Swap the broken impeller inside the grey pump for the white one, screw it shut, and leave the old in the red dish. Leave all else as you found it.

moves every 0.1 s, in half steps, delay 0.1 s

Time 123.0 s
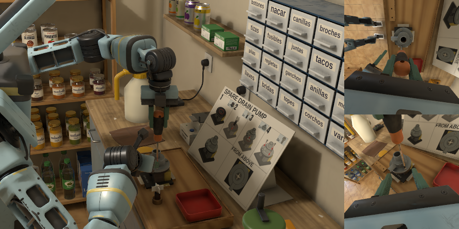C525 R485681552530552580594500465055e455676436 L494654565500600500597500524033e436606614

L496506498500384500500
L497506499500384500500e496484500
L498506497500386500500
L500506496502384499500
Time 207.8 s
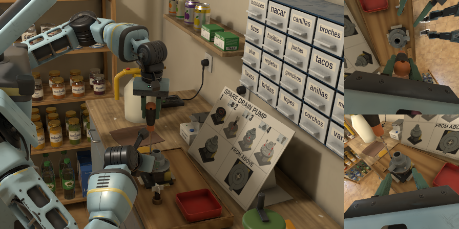C525 R485681552530552580594500465055e455676436 L487653578500600500401500513033e428595627

L493502507499618498500
L494498509500618500500
L497502509500616500500
L500500507498614501500
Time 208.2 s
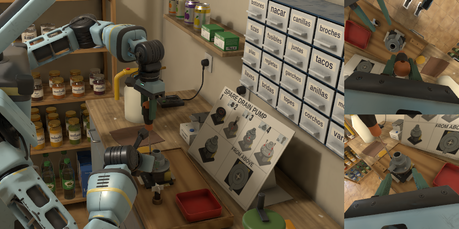C525 R485681552530552580594500465055e455676436 L486653580500600500448500585033e428598630

L501500509498614501500
L504500509500614500500
L503500508500614500500e500510504
L504502507500612500500e501508502
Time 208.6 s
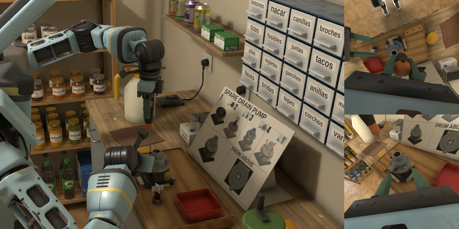C525 R485681552530552580594500465055e455676436 L486653582500600500531500595033e428602632

L509500506499612498500
L509500503498612501500
L508502502500612500500
L509500499500614500500
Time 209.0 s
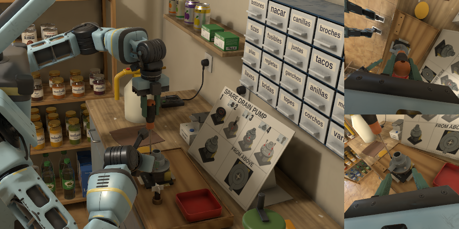C525 R485681552530552580594500465055e455676436 L487653583500600500592500539033e429605632

L509500499500614500500
L509500496500612500500
L506500494500612500500
L505500492500616500500e505504492
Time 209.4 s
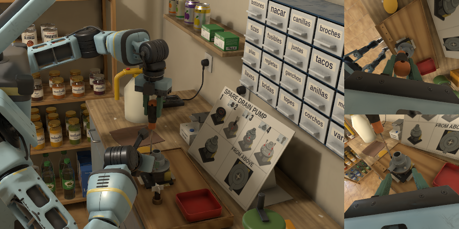C525 R485681552530552580594500465055e455676436 L489653583500600500590500457033e430608631

L505500492498618501500e505502492
L503500491498618501500
L501502490500614500500
L498504494500578500500
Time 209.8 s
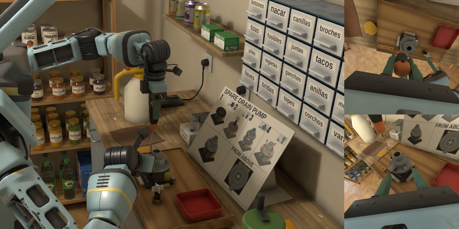C525 R485681552530552580594500465055e455676436 L490653581500600500524500403033e431609629

L498510497500532500500
L500512500
hold
L500506500
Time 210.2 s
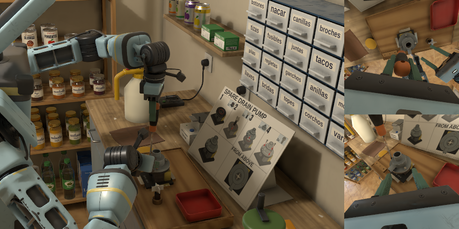C525 R485681552530552580594500465055e455676436 L490654581500600500488500401033e432610629

hold
hold
hold
L496506500
L494506502
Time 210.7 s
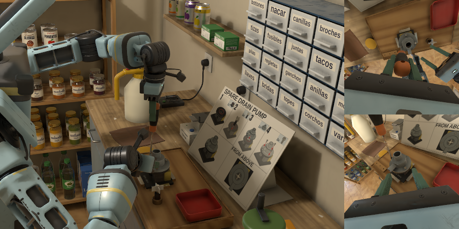C525 R485681552530552580594500465055e455676436 L490654581500600500488500401033e432610629

L494506502
L492506503
L491506501
L491506501
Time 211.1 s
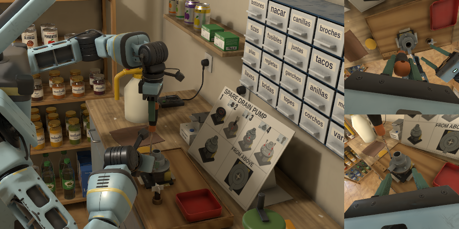C525 R485681552530552580594500465055e455676436 L489654581502600500488500401033e431610630

L491506501
L491506501
hold
L497508499
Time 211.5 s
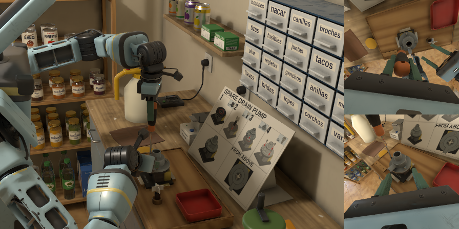C525 R485681552530552580594500465055e455676436 L488654581502600500488501401032e430610631

hold
L499506498
hold
hold
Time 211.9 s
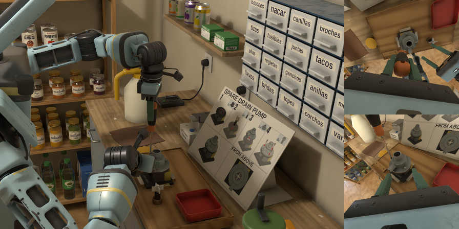C525 R485681552530552580594500465055e455676436 L488654581501600501488501401032e431610630

hold
hold
L501508502499448503500
L503508505499398503500
L503508505498382501500
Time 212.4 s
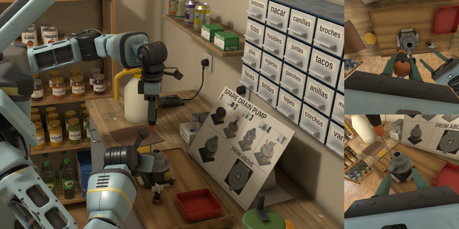C525 R485681552530552580594500465055e455676436 L489654581501600501514501401032e431610630

L500506504498380501500
L499506506500382500500e494490506
L498506504500384500500
L497506502500384500500
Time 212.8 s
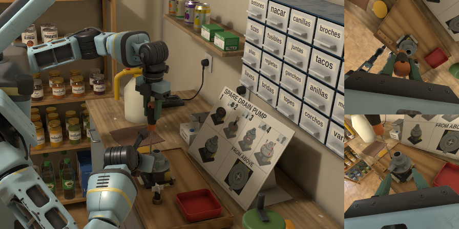C525 R485681552530552580594500465055e455676436 L488654582500600500585500447032e430608630

L497506502502384499500
L496506500502386499500
L496506500502384499500
L497506499500384500500
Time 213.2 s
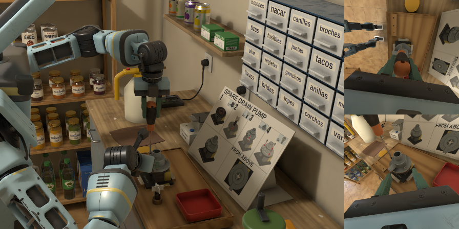C525 R485681552530552580594500465055e455676436 L487654582500600500596500529032e429606631

L497506499500386500500e497484502
L496506498502386499500
L498506497502384499500
L498506497500382500500
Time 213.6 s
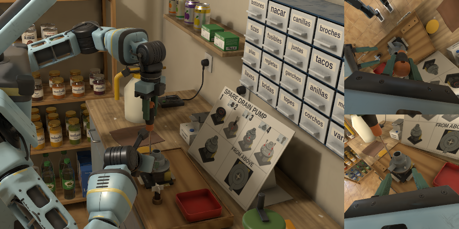C525 R485681552530552580594500465055e455676436 L487654582500600500541500591032e429603631

L500506496500380500500
L501506494501380502500
L501506494501378502500
L502506496500380500500
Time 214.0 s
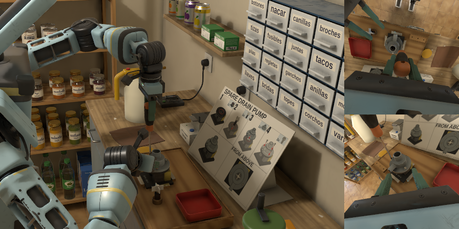C525 R485681552530552580594500465055e455676436 L487654580500600500455500589032e428600630

L503506498500380500500e498480489
L505506497501380502500
L505506497501378502500
L504506500500406500500
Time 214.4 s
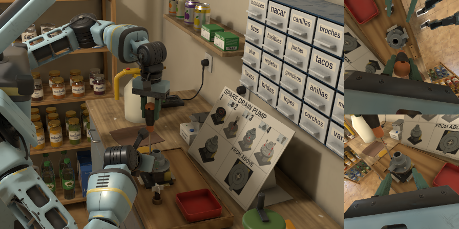C525 R485681552530552580594500465055e455676436 L488654580500600500402500521032e428596628

L502506499500454500500
hold
L500506500
hold
L501504502
L501502502
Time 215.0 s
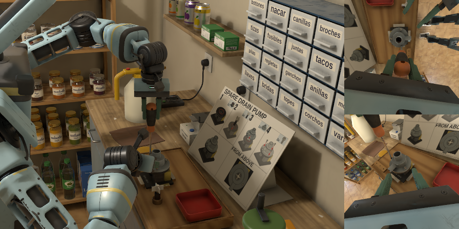C525 R485681552530552580594500465055e455676436 L488654579500600501400500490032e428594626

L501496502
L500486500
R502498506497504502500 L494480506500498496500
R503494515492512505500 L486480519497496492500
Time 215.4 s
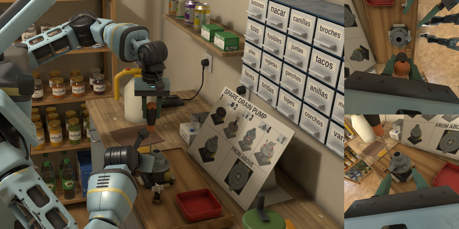C525 R485681552530552580594500465055e455676436 L488653580500600500401500490032e428594627

R502492529487522509500 L474480533497496488500
R504488543482530512500 L464478544496496483500
R505486549478534514500 L456474557495494477500
R505484549476536515500 L447470570493492471500
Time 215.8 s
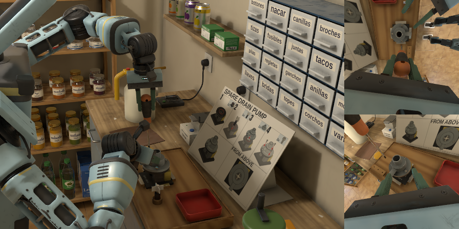C525 R486679558537562570587502452055e460679450 L483648586510599499401510487032e420590637

R506490546478534514500 L440468581491492468500
R508498542480528510500e529466589 L439472587490492466500
R511508531487518506500e524468551 L440478588490492466500
R511512517495508503500e510486520 L441480590489492464500
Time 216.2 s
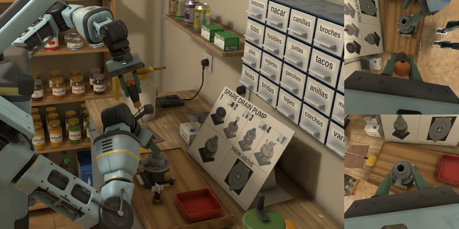C525 R488677568545575549573501432055e467675475 L471641603534594494407532480032e396591658

R506516506 L443482589487492465500
R504506502 L445478592488492467500
L455480586491492475500
L475480568494494487500
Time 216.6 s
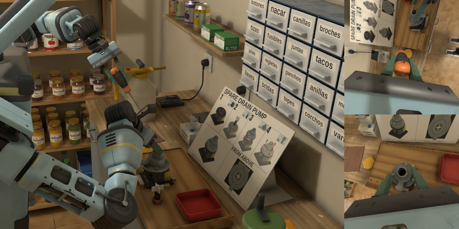C525 R490679571545577545571500429055e468673477 L458637623558581489421553471032e364604672

L491484541496496498500
L500492519
hold
L500500500
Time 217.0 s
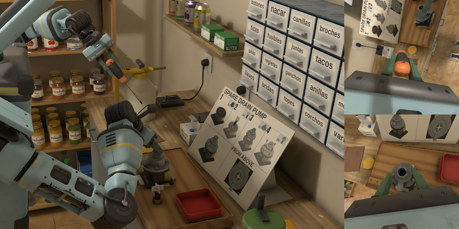C525 R490680571545577545571500429055e468673477 L454634633563577488425557467032e353610673

hold
hold
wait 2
R502506503
R507514507
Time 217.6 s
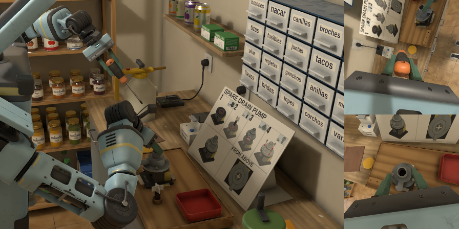C525 R490680571545577545571500429055e468673477 L454634633563577488425557467032e353610673

R511520510500498500500
R512520511
R510514508
R504508507
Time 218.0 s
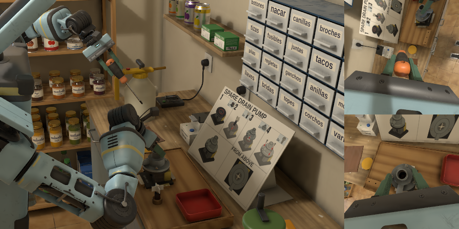C525 R492683573545577546571500430055e468674478 L454634633563577488425557467032e353610673

R502504503
hold
hold
R500500500500498500460
R500500500500498500460
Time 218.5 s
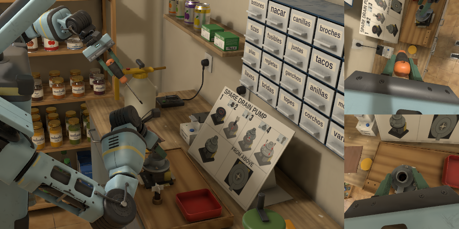C525 R492684573545577546571500430055e467674478 L454634633563577488425557467032e353610673

R500500500500500500460
R500500500500500500461
hold
hold
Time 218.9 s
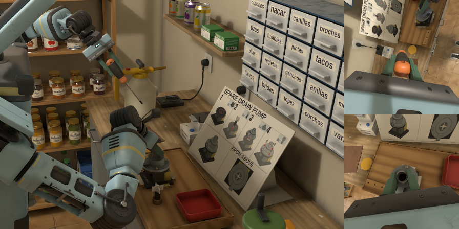C525 R492684573545577546572500430029e467674478 L454634633563577488425557467032e353610673

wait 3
R500498500
R500494500
R500492500
R500492500
R500494500
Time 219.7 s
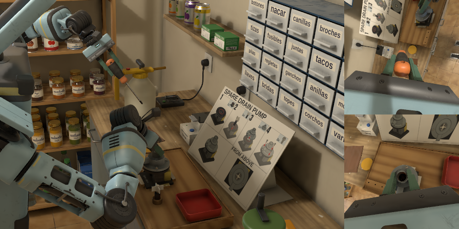C525 R492684573544577546572500431029e468674478 L454634633563577488425557467032e353610673

R500496500
R500498500
hold
hold
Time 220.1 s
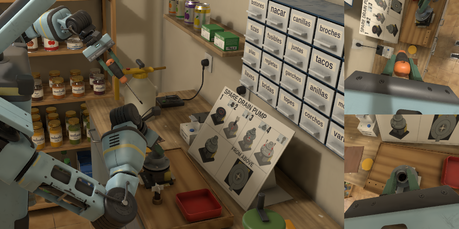C525 R493683573544577546572500431029e468673478 L454634633563577488425557467032e353610673

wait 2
R499490498
R499478498
R498462501
R499454503e521468510
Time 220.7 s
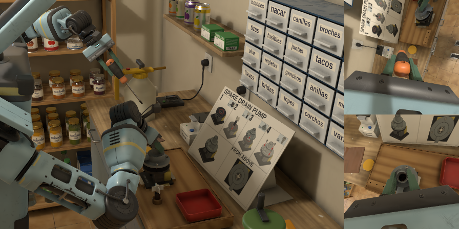C525 R492679573544577546572500430029e469672479 L454634633563577488425557467032e353610673

R504450517e528452518
R511456536e521454536
R520476568
R526502595
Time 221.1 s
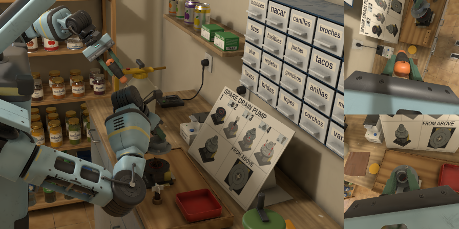C525 R494670579544577546572500430029e473664484 L454634633563577489425557467032e353610673

R528516606502500499500
R528522603
R520546580e488480555
R513572553e489496531
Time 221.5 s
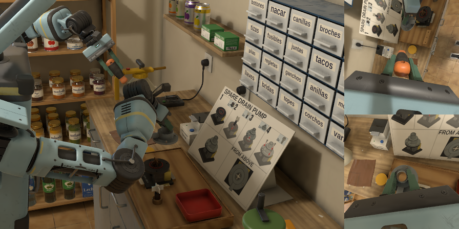C525 R500674601544577546572500430029e471658502 L454634633563577488424556467032e353610673

R509578525
R504570509e492518498
R500556500e501506490
R501542497e502504492
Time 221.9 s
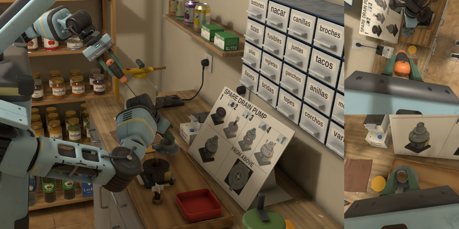C525 R501689606545577546572500430029e469659505 L454634633563577488425557467032e353610673

R501528497
R500518500 L500500500
R500506500
hold
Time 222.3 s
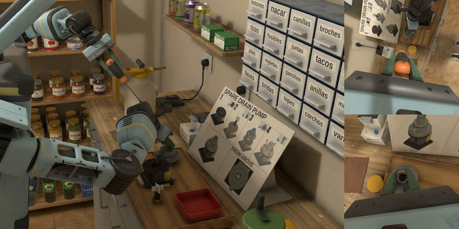C525 R502695606545577546572500430029e469661504 L454634633563577488425557467032e353610673

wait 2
R500500500
R500502500
R500506500
R500508500
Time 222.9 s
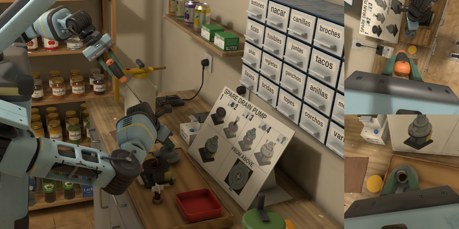C525 R502695606545577546572500430029e468661504 L454634633563577488425557467032e353610673

R500508500
R498510501
R498510501
R500508500
